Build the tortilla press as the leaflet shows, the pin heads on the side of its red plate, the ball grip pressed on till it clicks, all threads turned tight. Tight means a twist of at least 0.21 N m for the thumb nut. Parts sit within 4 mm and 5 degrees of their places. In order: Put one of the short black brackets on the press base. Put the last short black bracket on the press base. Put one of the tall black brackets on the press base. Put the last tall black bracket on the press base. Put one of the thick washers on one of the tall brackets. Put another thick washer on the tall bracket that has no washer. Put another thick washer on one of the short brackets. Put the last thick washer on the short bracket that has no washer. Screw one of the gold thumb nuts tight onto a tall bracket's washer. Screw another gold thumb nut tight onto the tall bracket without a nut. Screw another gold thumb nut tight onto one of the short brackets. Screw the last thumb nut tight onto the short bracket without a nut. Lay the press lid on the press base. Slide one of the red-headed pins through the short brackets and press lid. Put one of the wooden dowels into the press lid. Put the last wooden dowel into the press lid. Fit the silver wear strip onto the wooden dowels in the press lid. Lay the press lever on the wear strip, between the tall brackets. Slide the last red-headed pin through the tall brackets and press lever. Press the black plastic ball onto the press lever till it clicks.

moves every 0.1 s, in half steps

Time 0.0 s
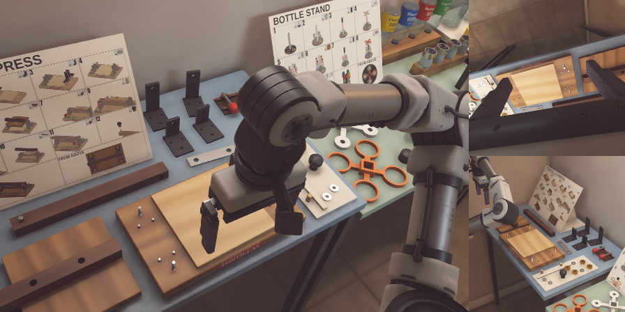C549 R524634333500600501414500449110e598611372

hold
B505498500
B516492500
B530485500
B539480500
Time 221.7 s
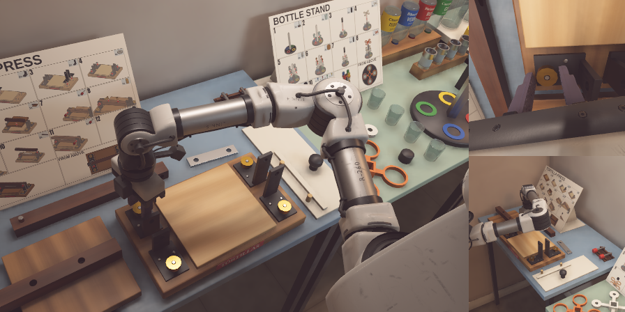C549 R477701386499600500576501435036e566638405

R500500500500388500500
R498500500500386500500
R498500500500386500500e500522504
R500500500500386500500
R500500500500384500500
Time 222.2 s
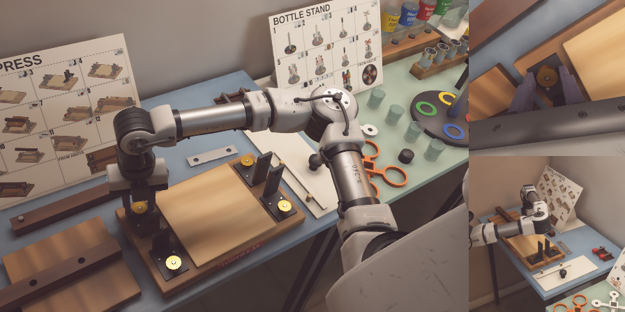C549 R477701386499600500593501537036e566642406

R500500500502384500500
R500500500500386502500
R500500500500386500500
R500500500500384500500e500518502
R500500498500384500500
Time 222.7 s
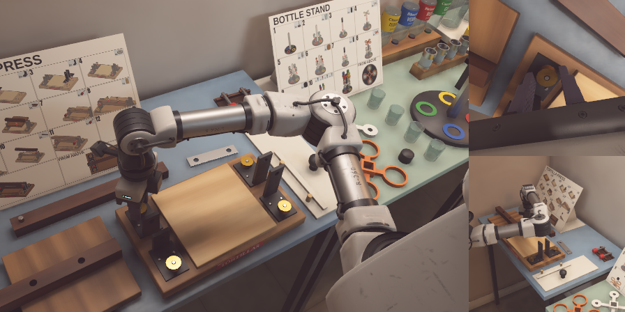C549 R477701386499600500510500600036e566646407

R500500500500386500500
R500500500500386500500
R500500500500386500500
R500500500500384500500
R502500500500384500500
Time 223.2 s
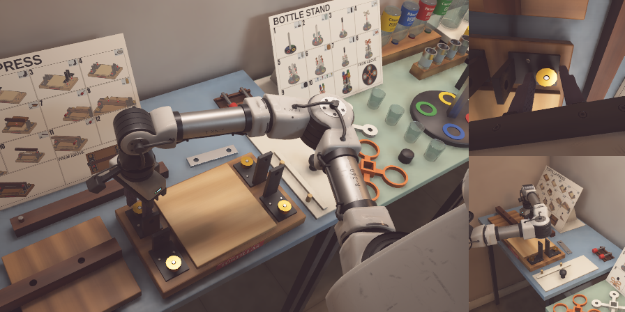C549 R477701386499600500416499555036e566648407

R502500500500394500500e498514500
R500500500500434500500
R498500500500476500500
R500500500
hold
hold
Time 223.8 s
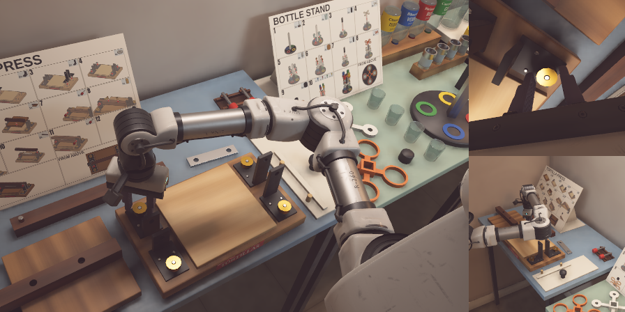C549 R477701386499600500402499517036e566650407

hold
R500500500500500500464
hold
hold
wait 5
R500500500500526500500
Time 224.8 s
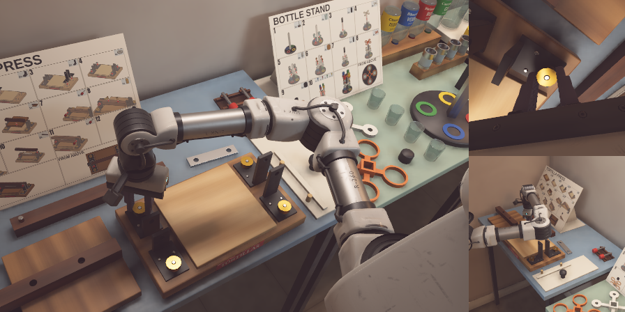C549 R477701386499600500402499517027e566650407

R500500500500570500500
R500500500500600500500
R500500500500608500500
R500500500500610500500
R500500500500610500500e498496500
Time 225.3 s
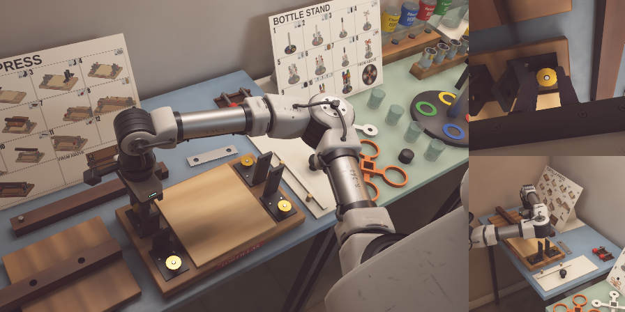C549 R477701386499600500449499586027e566647407

R500500500500610500500
R500500500500610500500
R500500500500610500500
R500500500500610500500
R500500500500610500500
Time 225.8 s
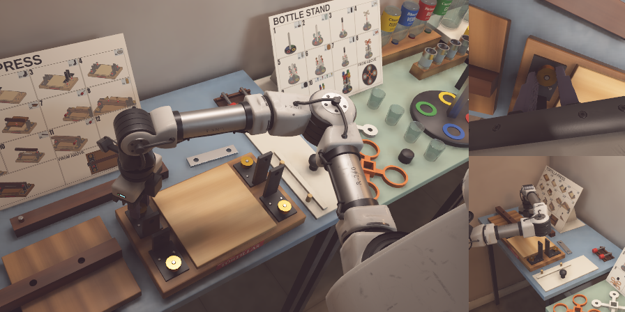C549 R477701386499600500549500587027e566645407

R500500500500610500500
R500500500500610500500
R500500500500610500500
R500500500500608500500e498490498
R500500500500608500500
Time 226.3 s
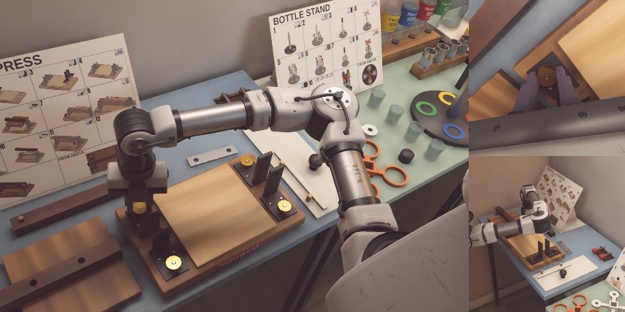C549 R477701386499600500600501502027e566641406

R500500500500600500500
R500500500500582500500
R500500500500570500500
R500500500500566500500
R500500500500552500500
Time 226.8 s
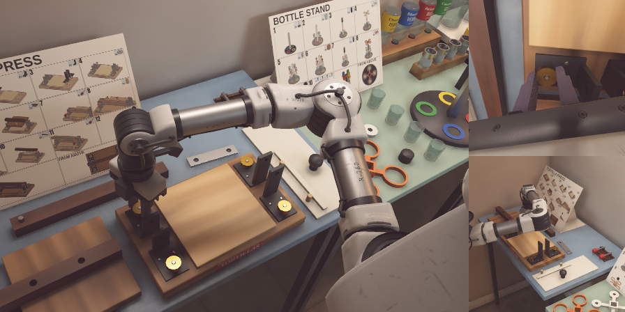C549 R477702386499600500574501433027e566638406

R500500500500528500500
hold
hold
R500500500500504500522
hold
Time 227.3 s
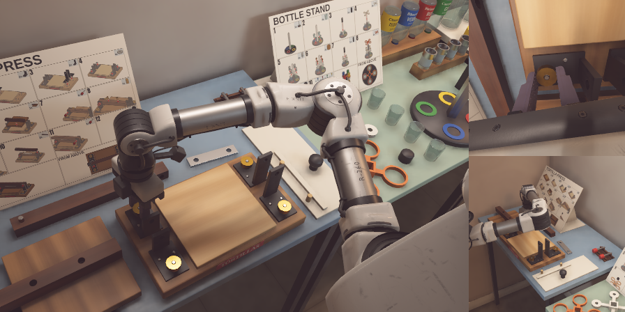C549 R477702386499600500566501425028e566637405

hold
hold
hold
hold
R500496500
R500470500
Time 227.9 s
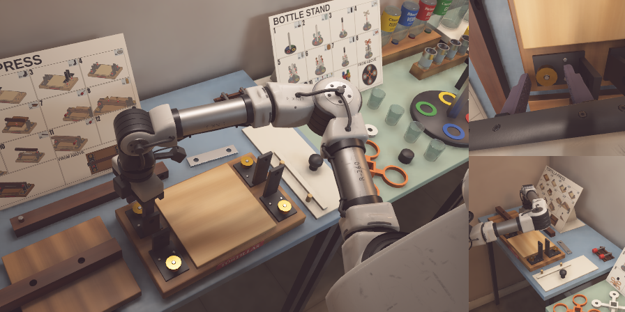C549 R477701386499600500565501424050e566637405

R498444498500494500500e500482496
R494436494500472500500
R490440488500446500500
R486448484500430500500
R482458478500424500500
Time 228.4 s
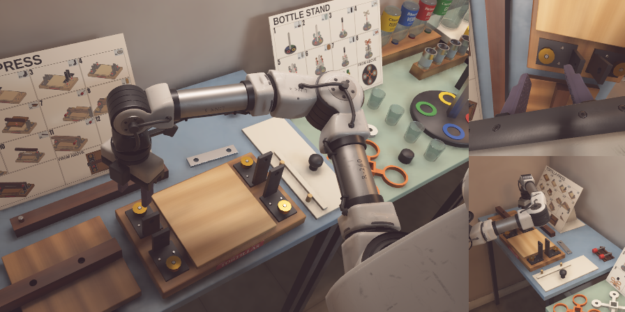C549 R475686384499600500588501452050e564632404

R476472472500422500500
R472482468500422500500
R468492464500424500500
R468500464500424500500e456520493
R468508464500422500500
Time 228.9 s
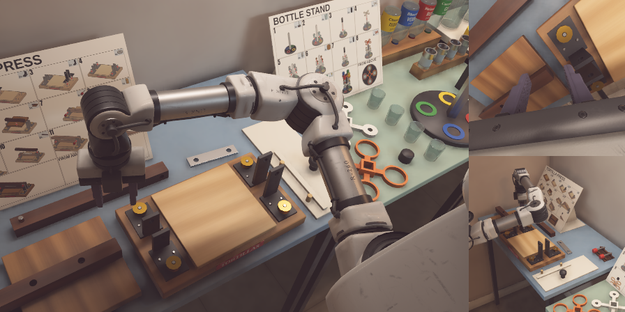C549 R468681375499600500597501523050e554634402

R470512464500422500500
R470516464500422500500
R470518464500422502500
R470518464500424502500
R470516464500424500500
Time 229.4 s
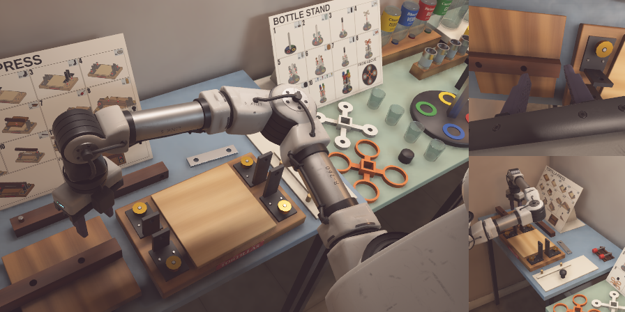C549 R460685365499600500556501583050e543639400

R470518464500422500500
R470520466500422500500
R472522466500422502500
R472524466500422502500
R474526468500424500500e466524484
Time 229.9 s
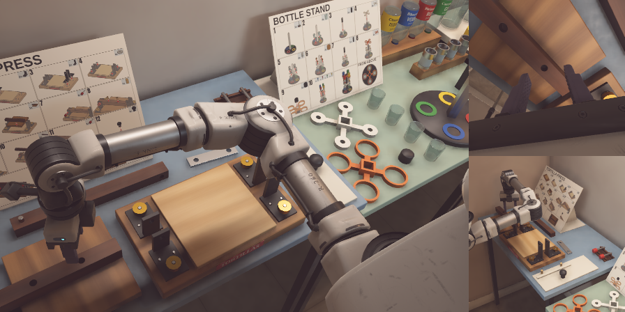C549 R452691355499600500485500599050e533644395

R476528472500430500500e470528486
R482528480500446500500
R490524486500466500500
R496514494500484502500
hold
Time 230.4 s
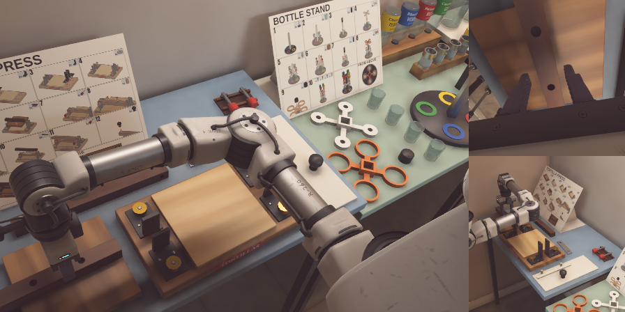C549 R448697350499600500445500584050e528649393

R500502500500500500500
hold
R500502500
R500512502
R502524502
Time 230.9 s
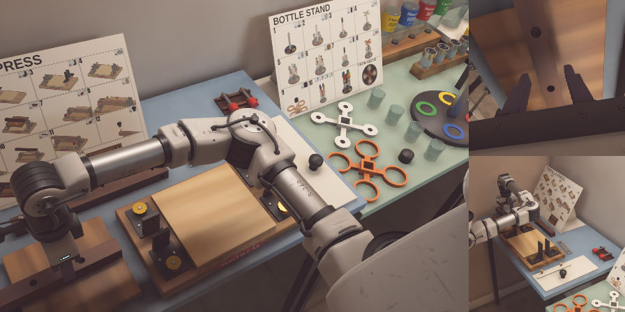C549 R448699350499600500445500584050e528650393

R502534500
R500536500
R500530500
R500520500
R500508500
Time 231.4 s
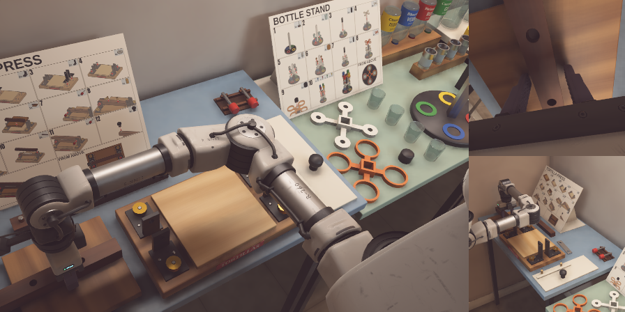C549 R448707350499600500445500584050e528653393

R500502500
hold
hold
R500500500500500500460
R500500500500500500460
R500500500500500500460
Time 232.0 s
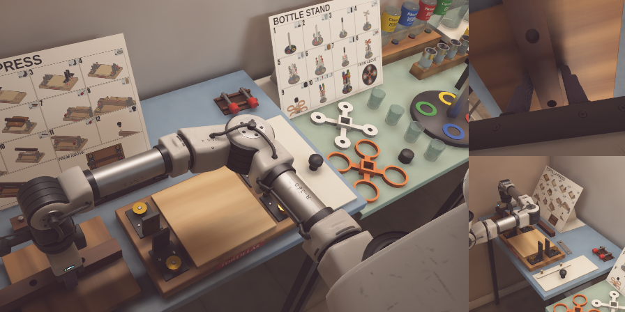C549 R448707350499600500445500584034e528654393

R500500500500500500460
hold
hold
R500486500
R500464502
R504432504
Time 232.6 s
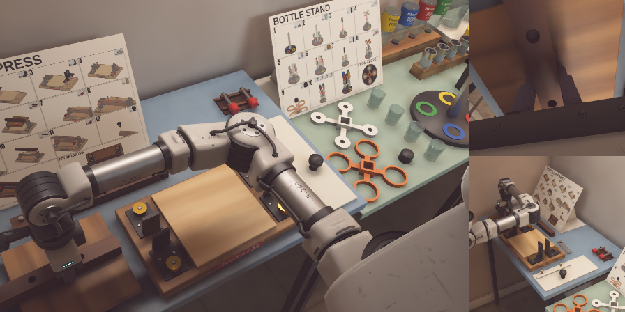C549 R448703351499600500445500584032e528652393

R512402506498500500500
R526396514
R542406525498500498500
R560426535496500496500e560446523
R575448543e580456531
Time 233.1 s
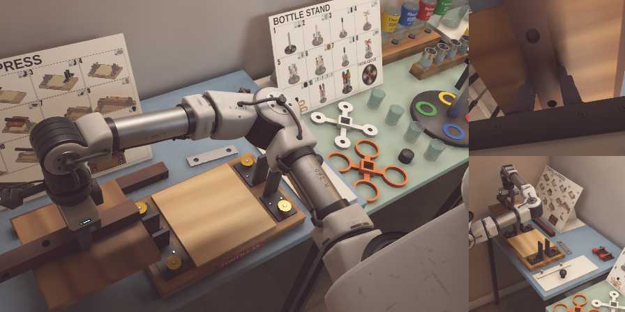C549 R459680357501600497445503583032e537639396

R587468549496500498500e590482535
R589484551e594494533
R589494553496500496500e602478525
R591496553e604478519
R593496553496500496500e602494515
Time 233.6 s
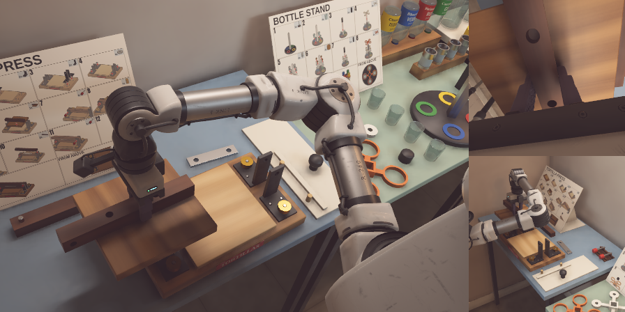C549 R481678369503600495445505583032e563634404

R591498553
R589498553496502498500
R591500553496502498500e604488493
R589510551496500496500e600486487
R583524547e588508487
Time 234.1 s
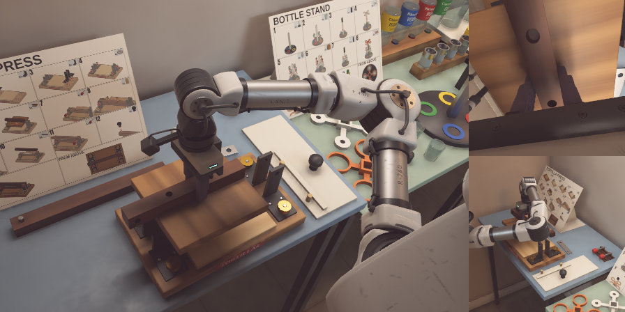C549 R508680385505600492445510583032e592634404

R562534537498500498500
R536536522
R514526506498500498500
R504510502
hold
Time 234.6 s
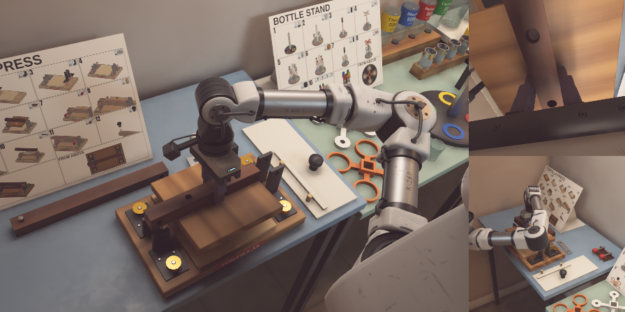C549 R515688389506599490445511583032e601639403

hold
hold
R500500498
R500504498
R500504498
R500502498
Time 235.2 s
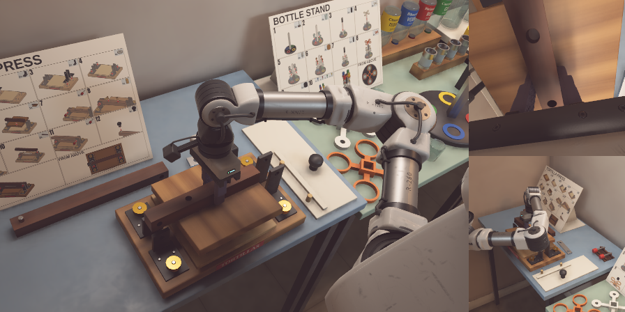C549 R515689389506599490445512583032e601640403

R498500502
R496500504
R498502504504502502500
R500506500508500504500
R502514498510500508500
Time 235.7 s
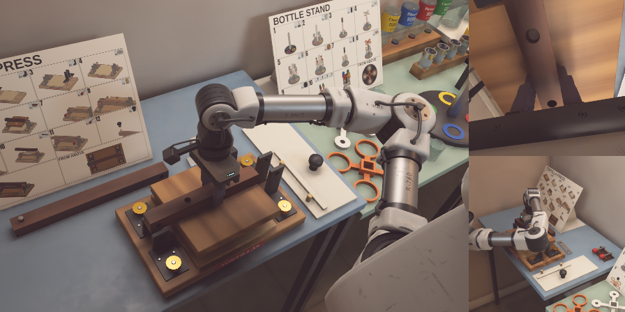C549 R515691390505600493445508583032e602641403

R502520498512502508500
R502520498510500506500
R502516498506500504500
R500510498
R500504498
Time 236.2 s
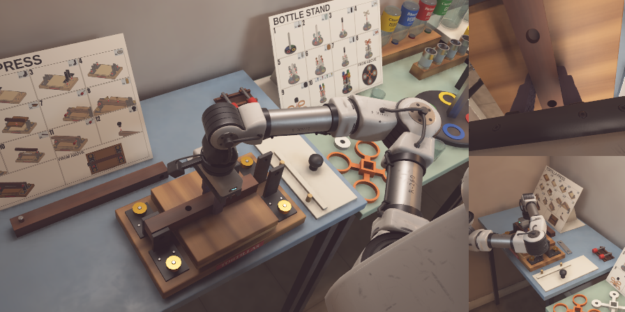C549 R515697390499600501446499584032e605643403

R500500500
hold
hold
R500502500500500500512
hold
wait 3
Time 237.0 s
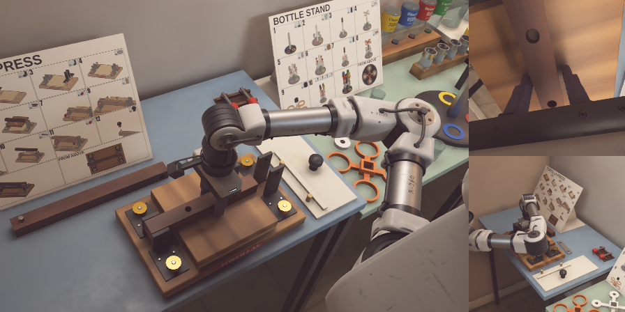C549 R515697390500600501445499584044e605643403

hold
R500490500
R500474500
R502458504500498500500
R502446510500496500500
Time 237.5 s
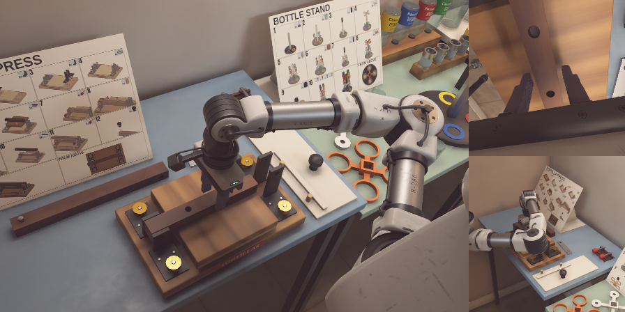C549 R515692390499600501445499583044e605641402

R504452530500486500500
R509472562500470500500
R513490590500458500500
R517504608500450500500
R519512616500444500500
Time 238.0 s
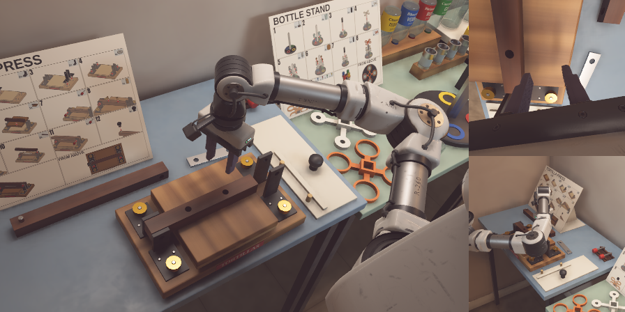C549 R518686412499600500419499559044e608642402

R519514616502444498500
R517516616502444500500
R517516618502442500500
R516516620502444500500
R517516618502444500500
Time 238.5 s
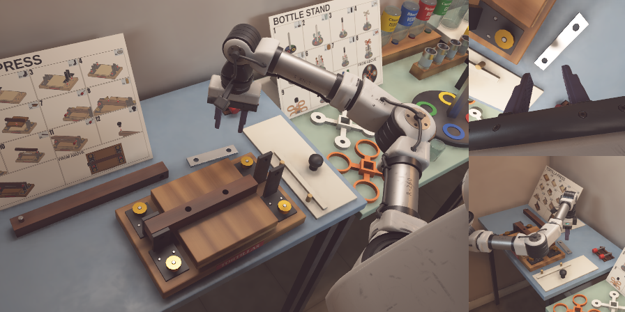C549 R523690444499600500400499510044e604647404

R517516618502444500500
R517518618502444500500
R515524614502444500500
R515536606504446500500
R511542582504456500500
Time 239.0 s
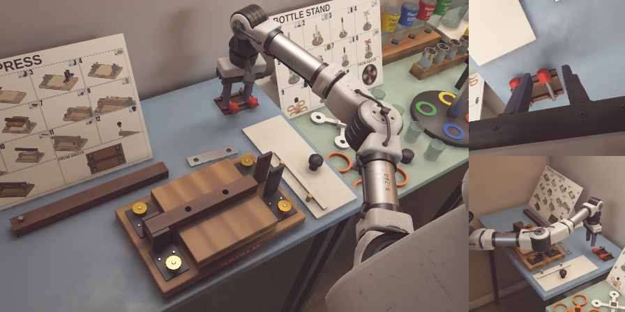C549 R527695472499600499407498463044e590649407

R505542550502472500500
R502532522502486498500
R500514508
R498502502502500500500
R498500500
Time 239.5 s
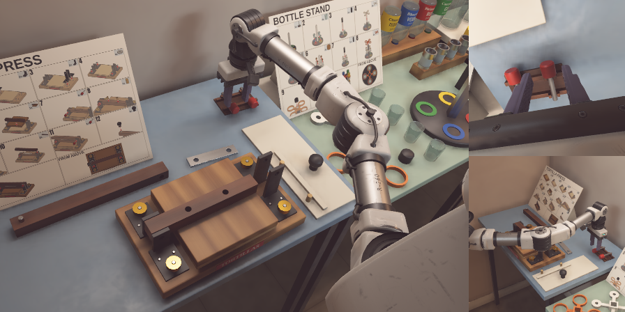C549 R528702478499600500413499451044e585652408

hold
R500506500500500500494
R498514500500502500500
R498524500
R498530500
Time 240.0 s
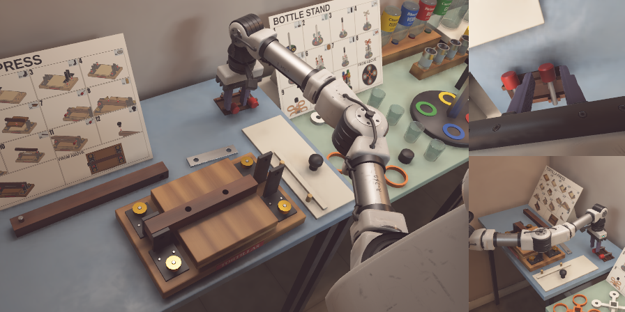C549 R528706478499600500412499452038e585654408

R500526500
R500518500
R500512500
hold
hold
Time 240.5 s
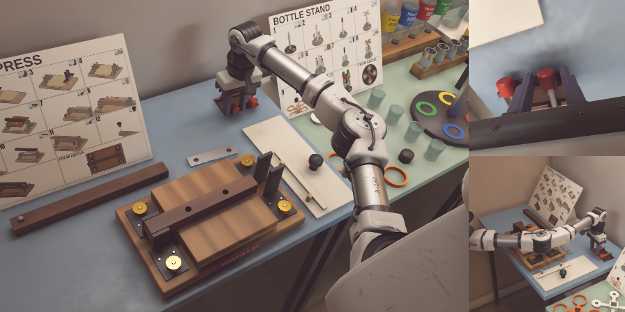C549 R528709478499600500412499452038e585656408

hold
R500498500500500500462
hold
hold
hold
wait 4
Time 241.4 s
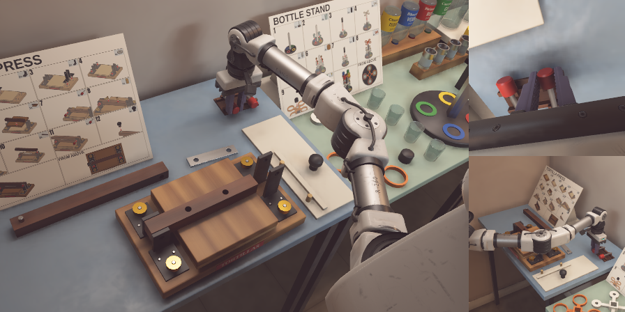C549 R528709478499600500412499452022e585656408

R500484496
R498456492
R492438466
R485438424
R479450394500498500500
